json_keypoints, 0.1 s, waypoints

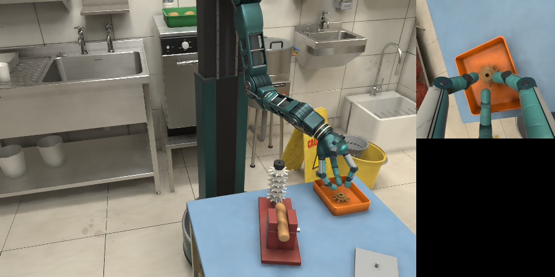R 630 61 918, 47 5 -88, -78 -43 -45, 28, tips 0 -23 152, 19 11 153, -19 11 153. Base. Camera 1275 -638 1591, -80 33 -50, 39 92 -2
{"arm": {"points": [573.5, 54.9, 1023.4, 649.0, 71.9, 928.5, 611.4, 51.0, 907.0], "thumb": [0.0, -22.5, 152.2], "index": [19.3, 11.2, 152.6], "middle": [-19.2, 11.1, 152.5]}, "base": [0.0, 0.0, 0.000]}

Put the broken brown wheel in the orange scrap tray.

{"arm": {"points": [571.6, 55.1, 1053.1, 647.3, 72.3, 958.4, 609.3, 51.3, 936.7], "thumb": [0.0, -22.1, 152.1], "index": [19.4, 10.8, 152.3], "middle": [-19.1, 11.0, 152.3]}, "base": [0.1, 0.0, 0.000]}
